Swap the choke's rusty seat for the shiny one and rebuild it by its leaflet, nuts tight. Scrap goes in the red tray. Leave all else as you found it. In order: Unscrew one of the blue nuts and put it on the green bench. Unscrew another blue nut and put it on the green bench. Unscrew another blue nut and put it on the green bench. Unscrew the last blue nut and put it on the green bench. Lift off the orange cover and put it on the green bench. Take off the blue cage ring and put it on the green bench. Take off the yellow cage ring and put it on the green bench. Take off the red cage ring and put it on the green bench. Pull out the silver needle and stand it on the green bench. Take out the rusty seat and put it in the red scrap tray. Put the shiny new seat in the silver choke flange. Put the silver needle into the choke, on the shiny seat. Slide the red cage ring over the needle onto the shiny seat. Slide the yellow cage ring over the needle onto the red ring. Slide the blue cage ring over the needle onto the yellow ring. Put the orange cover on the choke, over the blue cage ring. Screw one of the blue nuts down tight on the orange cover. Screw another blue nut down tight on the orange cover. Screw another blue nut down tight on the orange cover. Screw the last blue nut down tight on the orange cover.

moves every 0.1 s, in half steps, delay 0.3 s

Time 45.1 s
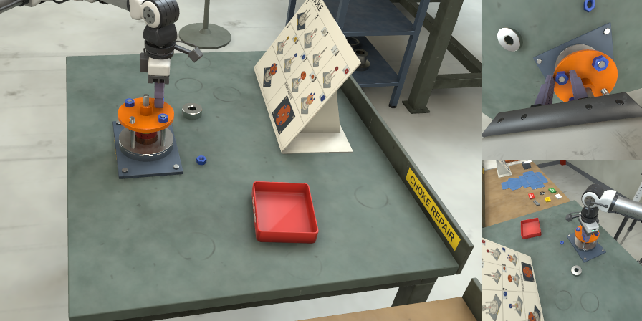C540 R462702541500600499502499400025e387652593

R500500500500450500500
R500500500501402501500
R500500500501382501500
R500500500500380500500
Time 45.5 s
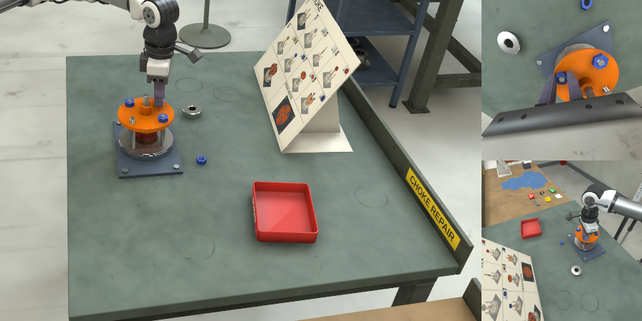C540 R462702541500600499503499400021e387652593

R500500500500380500500
R500500500500380500500
R500500500500380500500
R500500500500380500500
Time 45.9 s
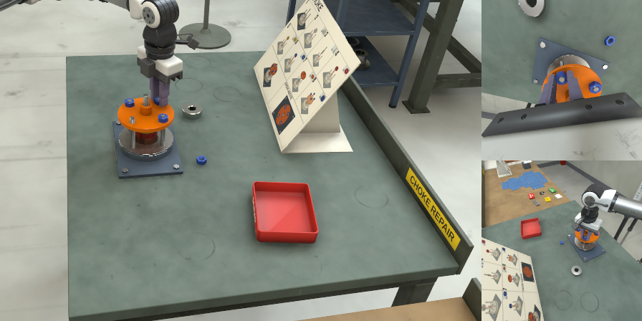C540 R462702541500600500584500445021e387650593

R500500500500380500500
R500500500499380501500
R500500500499380501500
R500500500500380500500e497492500
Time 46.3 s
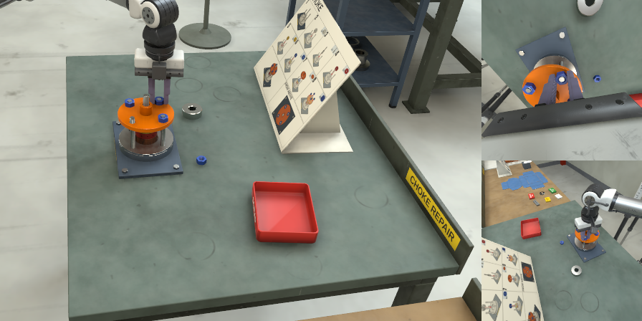C540 R461702541500600500596500529021e387647593

R500500500500382500500
R500500500500382500500
R500500500500380500500
R500500500500380500500
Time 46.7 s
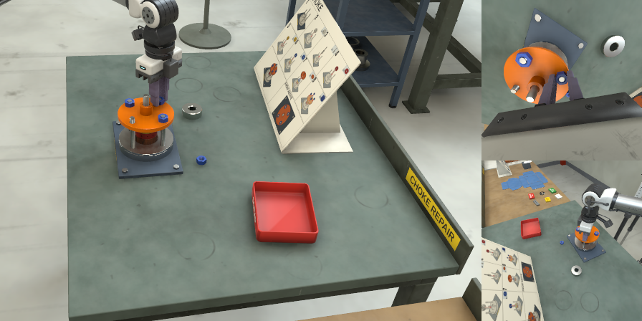C540 R461702541500600500549500587021e386645592

R500500500500380500500
R500500500500380500500
R500500500500380500500e499488499
R500500500500380500500
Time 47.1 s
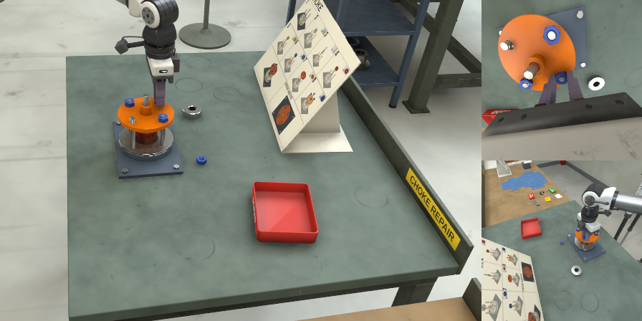C540 R461702541500600500465500594021e386642592

R500500500500380500500
R500500500500380500500
R500500500500380500500
R500500500500388500510
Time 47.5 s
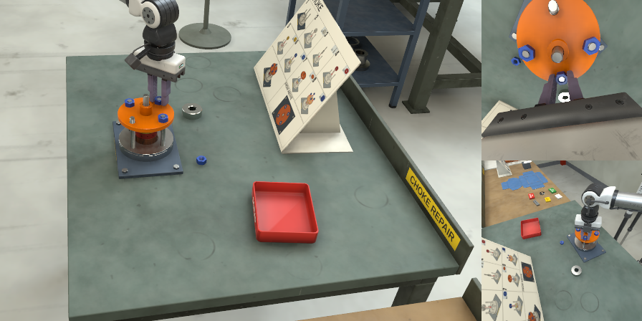C540 R461702541500600501402500522021e386637591

R500500500499430499500
R500500500499474499500
R500500500500496500500
R500500500500508500500
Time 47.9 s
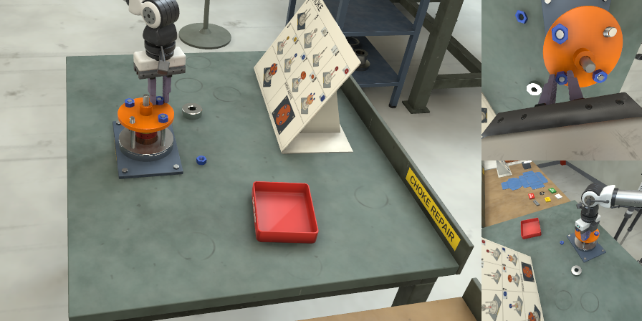C540 R462701541500600500413500451022e386633590

R500500500500548500500
R500500500500592500500
R501500501500614500500e501528507
R500500500500620500500
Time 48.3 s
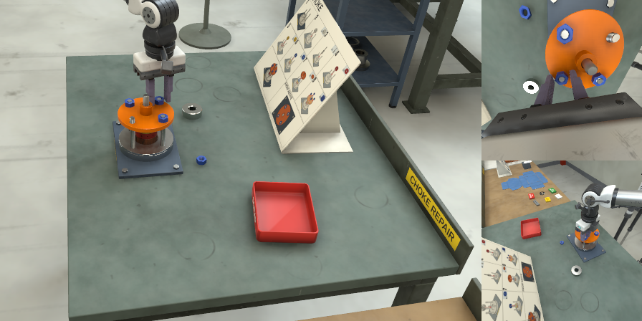C540 R461702541500600500408500462031e386633590

R500500500500620500500
R500500500501620499500
R500502500501620499500
R500502500500620500500
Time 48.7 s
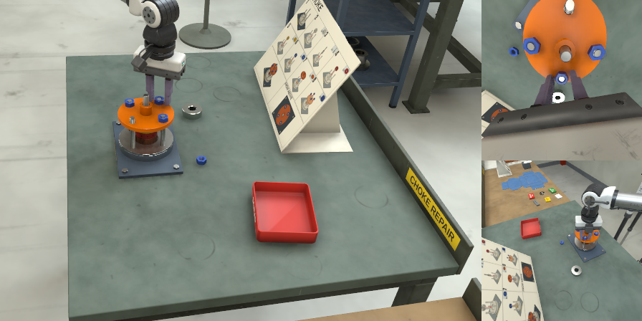C540 R461701541500600500410500544031e386638591

R500500500500618500500
R500498500500618500500e498520504
R500500500500620500500
R500502500500620500500
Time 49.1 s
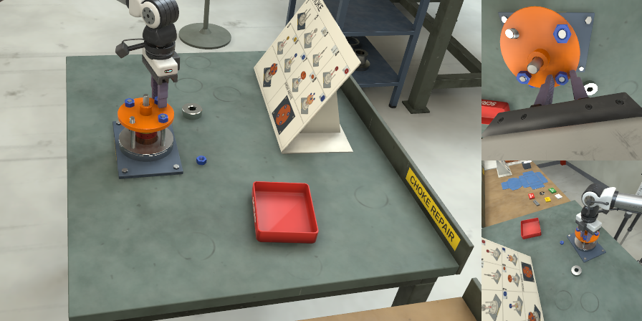C540 R462702541500600500476500597031e386642592

R500500500500620500500
R500500500500620500500
R500500500500618500500
R500500500500618500500
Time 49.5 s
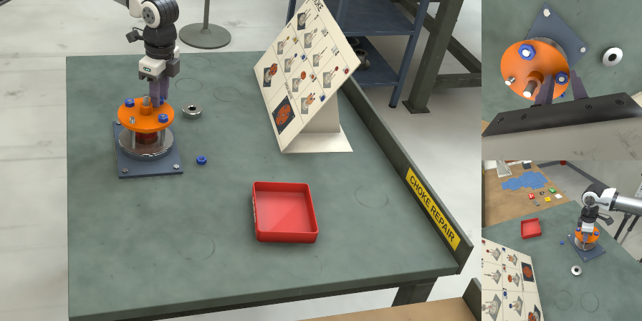C540 R461702541500600500559500580031e386645592

R500500500500620500500
R500500500500620500500
R500500500500620500500e503516500
R500500500500620500500
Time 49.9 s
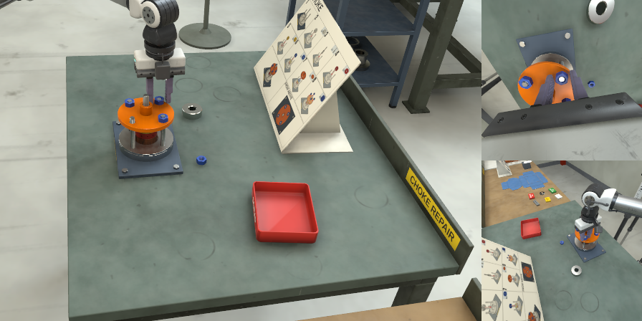C540 R461702541500600500600500506031e387648592

R500500500500620500500
R500500500500618500500
R500500500500618500500
R500500500500612500469
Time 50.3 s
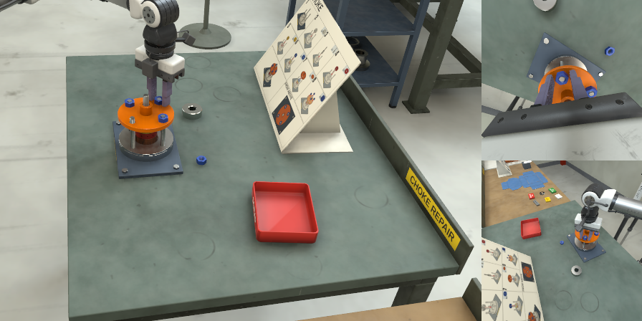C540 R461702541500600500576500435031e387650593

R500500500500572500500
hold
R500500500500504500500
hold
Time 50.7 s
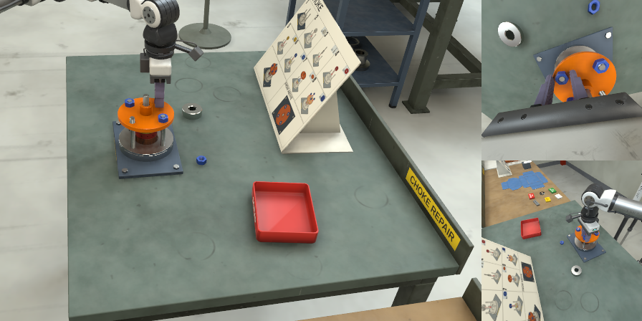C540 R461702541499600500506500400031e387651592

hold
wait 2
R500500500500452500500
R500500500500402500500e500502500
R500500500500382500500
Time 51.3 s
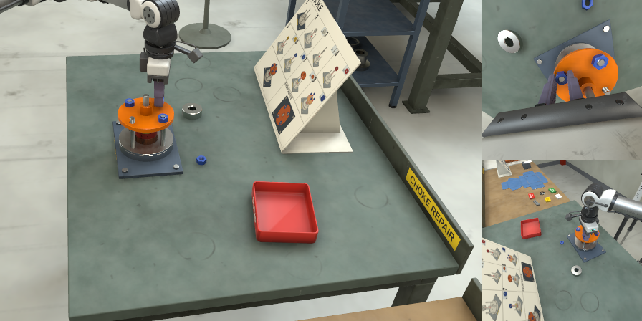C540 R461702541499600500501500400021e387651592

R500500500500382500500
R500500500500382500500
R500500500500380500500
R500500500500380500500
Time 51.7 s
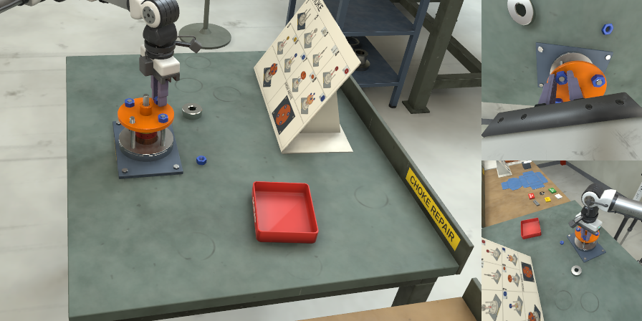C540 R461702541500600500562500422021e387651592

R500500500500380500500
R500500500500380500500
R500500500500380500500
R500500500500382500500
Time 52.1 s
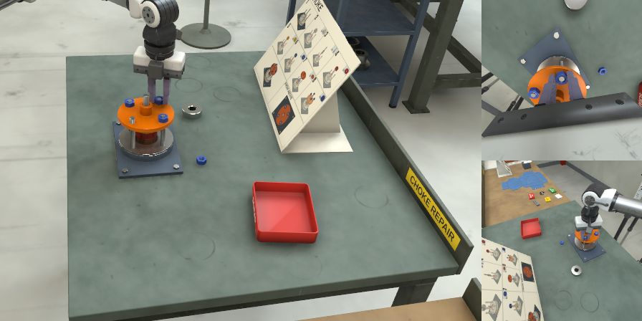C540 R461701541500600500600500508021e387648592

R500500500499382501500e501496499
R500500500499380501500
R500500500500380500500
R500500500500380500500
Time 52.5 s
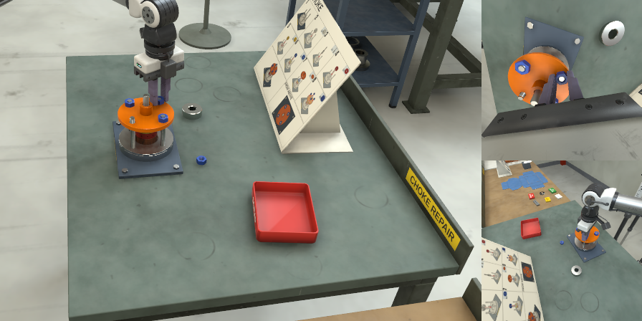C540 R461701541500600500567500574021e387645592

R500500500500380500500
R500500500500380500500
R500500500500382500500
R500500500500382500500
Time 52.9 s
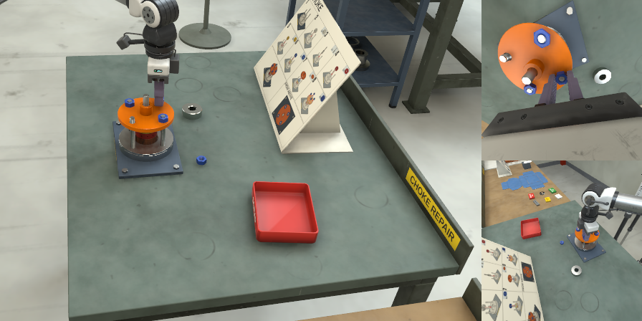C540 R461701541500600500475500597021e386642592

R500500500500380500500
R500500500500380500500e500488497
R500500500500380500500
R500500500500380500500
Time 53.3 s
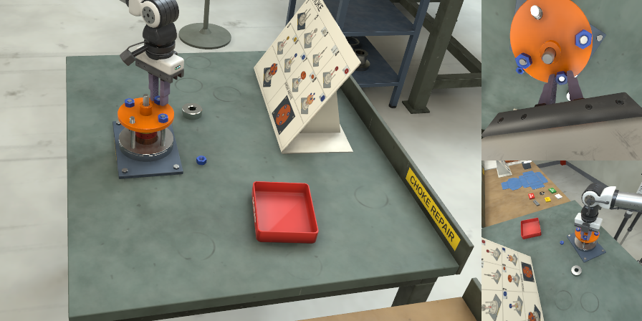C540 R461701541500600500410500543021e386638591

R500500500500390500510
R500500500500430500500
R500500500500472500500
hold
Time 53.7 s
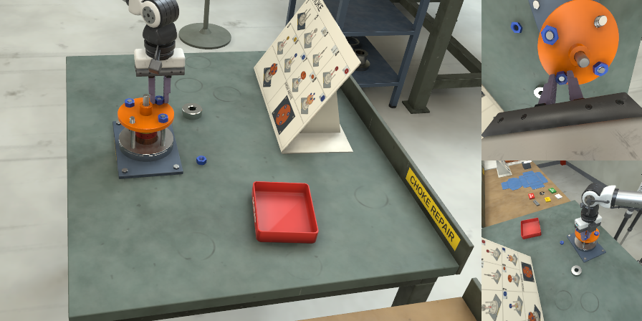C540 R461701541500600501408500461021e386634590

R500500500500508500500
R500500500500550500500
R500500500500594500500
R500500500500616500500
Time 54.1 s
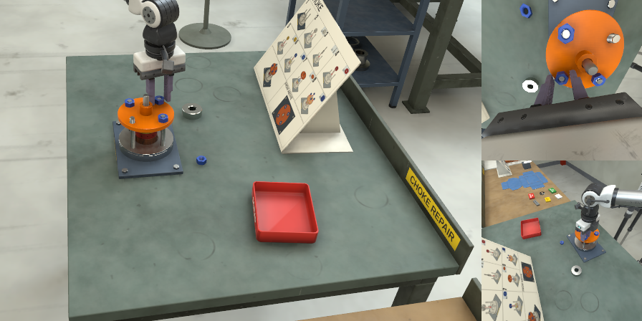C540 R461701541500600500413500451031e386633590

R500500500500618500500
R500500500500618500500
R500500500500620500500
R501500501500620500500e500526506
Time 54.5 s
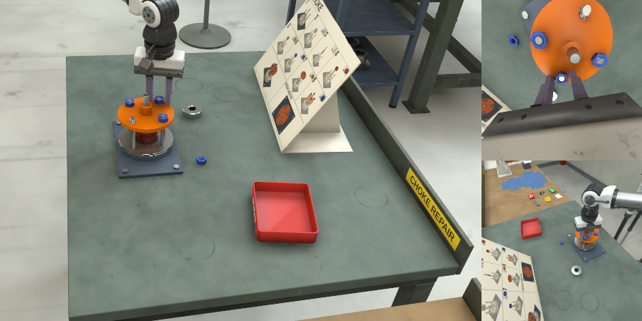C540 R461701541500600500401500514031e386636591

R500500500500620500500
R500500500500620500500
R500500500500620500500
R500500500500618500500
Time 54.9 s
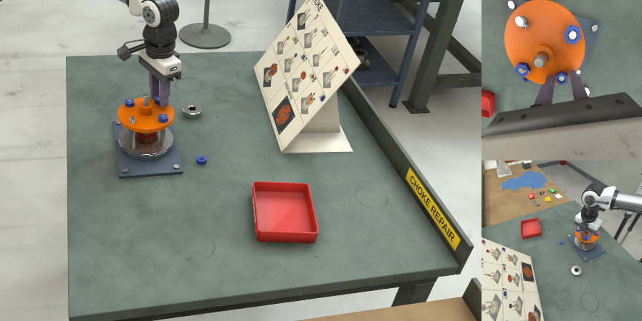C540 R462701541500600500447500585031e386640592

R500500500500618500500
R500500500500620500500
R500500500499620499500
R500500500500620500500
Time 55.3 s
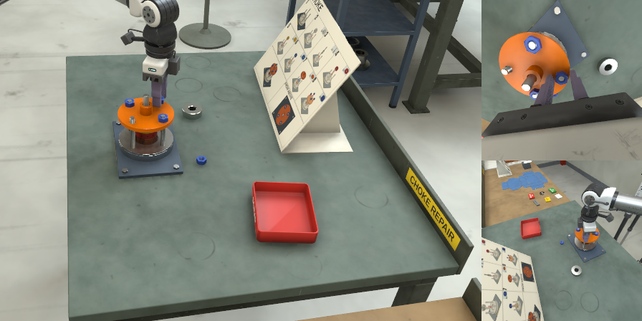C540 R461701541500600500541500591031e387644592

R500500500500620500500e501518501
R500500500500620500500
R500502500500618500500
R500500500500618500500
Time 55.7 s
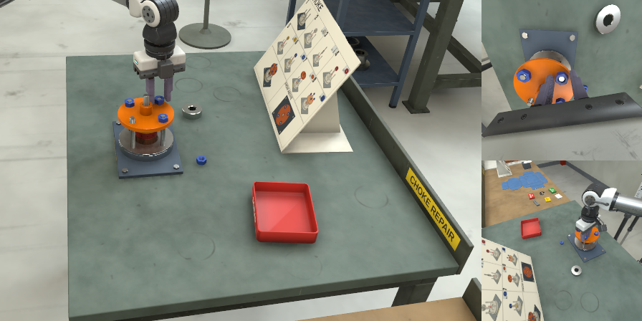C540 R461701541500600500596500527031e387647592

R500500500500620500500
R500500500500620500500
R500500500501620499500
R500500500501620499500
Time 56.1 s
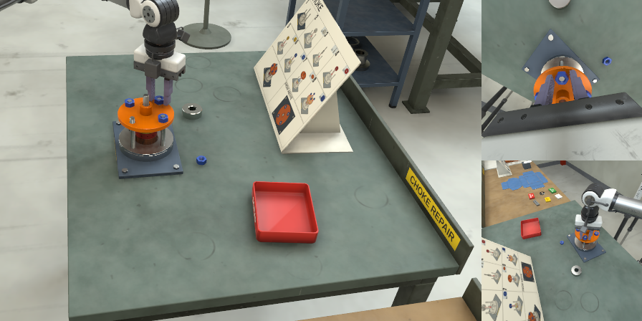C540 R461701541500600500583500444031e387650593

R500500500500610500469
R501500499500570500500e504514499
R500500500500528500500
hold
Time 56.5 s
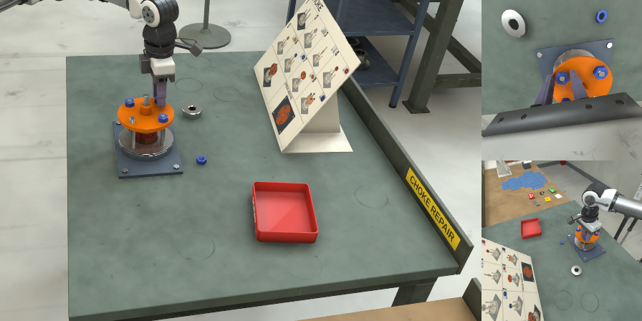C540 R461701541500600500521500402031e387651593

hold
hold
R500500500500450500500
R500500500500402500500
R500500500500382500500
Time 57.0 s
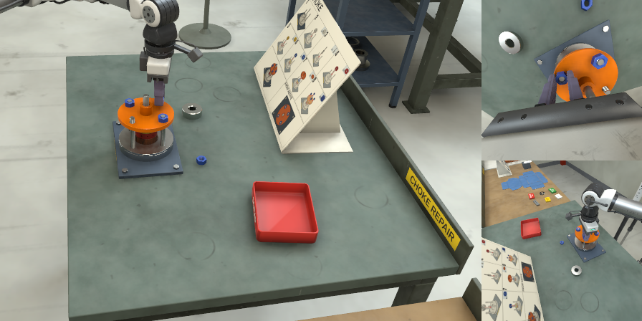C540 R462701541500600500500500400021e387652592

R500500500500380500500
R500500500499380501500
R500500500499380501500e500498500
R500500500500380500500
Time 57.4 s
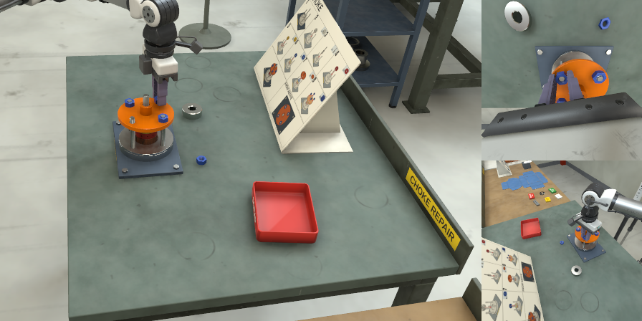C540 R462701541500600500553500415021e387651593

R500500500500380500500
R500500500500382500500
R500500500500382500500
R500500500500380500500
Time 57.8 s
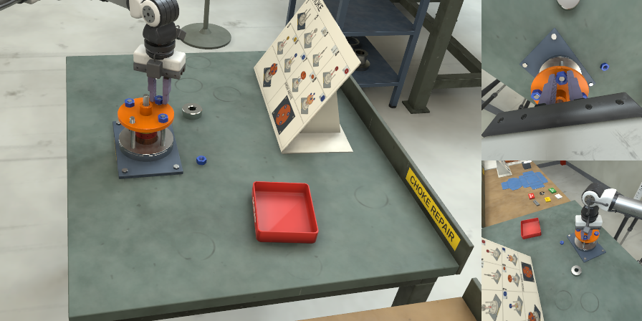C540 R461701541500600500600500497021e387649593

R501500499500380500500e501494499
R501500499500380500500
R501500499499380499500
R501500499500380500500
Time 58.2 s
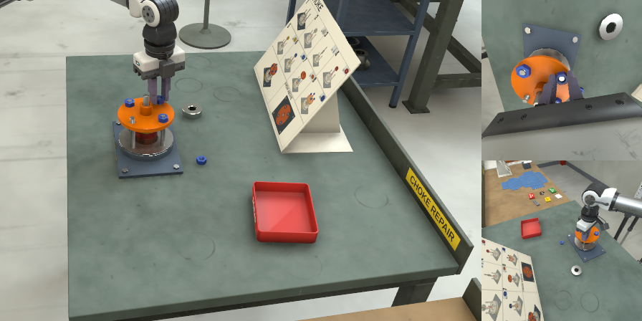C540 R461701541500600500574500567021e387647593

R501500501500380500500
R501500501499380499500
R501500501500380500500e500496500
R501500501500380500500
